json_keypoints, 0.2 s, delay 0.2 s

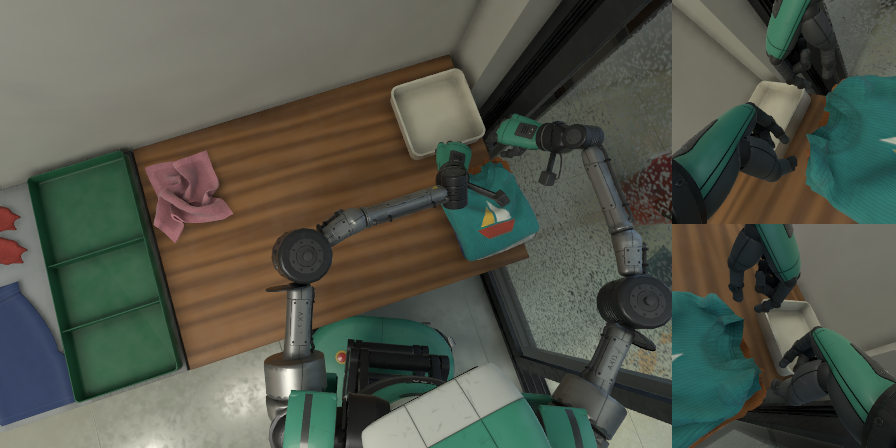R 670 -183 109, 0 1 -100, 42 91 1, 9, tips 15 29 125, 15 64 125, 7 43 74, -10 40 66, -21 40 59. L 613 -70 110, 1 1 -100, -97 23 -1, 10, tips 15 -29 125, 15 -64 125, 6 -43 74, -10 -40 66, -22 -39 60. Base. Camera 280 180 1164, 16 1 -99, 9 -100 0
{"right": {"points": [670.0, -183.6, 229.1, 664.3, -196.1, 109.0, 676.5, -169.4, 109.2], "thumb": [15.0, 29.5, 124.6], "index": [15.1, 64.3, 125.3], "middle": [6.5, 43.5, 73.8], "ring": [-9.7, 40.3, 66.1], "little": [-20.9, 39.5, 59.3]}, "left": {"points": [611.0, -71.0, 230.4, 597.9, -66.8, 110.2, 627.3, -73.7, 110.6], "thumb": [14.9, -28.7, 124.6], "index": [15.4, -64.4, 125.1], "middle": [6.2, -43.4, 74.0], "ring": [-9.8, -39.9, 66.0], "little": [-21.6, -38.7, 59.8]}, "base": [0.0, 0.0, 0.000]}

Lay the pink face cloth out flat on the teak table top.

{"right": {"points": [669.5, -183.5, 230.6, 665.8, -195.4, 110.3, 678.0, -168.8, 110.9], "thumb": [14.9, 29.6, 124.6], "index": [15.1, 64.4, 125.2], "middle": [6.5, 43.5, 74.0], "little": [-20.7, 39.6, 59.5]}, "left": {"points": [610.6, -70.0, 231.9, 599.2, -66.0, 111.7, 627.1, -72.5, 112.2], "thumb": [14.9, -31.2, 124.6], "index": [15.4, -62.3, 125.6], "middle": [6.1, -43.6, 73.7], "ring": [-9.9, -39.9, 65.9], "little": [-21.4, -38.7, 59.8]}, "base": [0.1, -0.1, 0.000]}
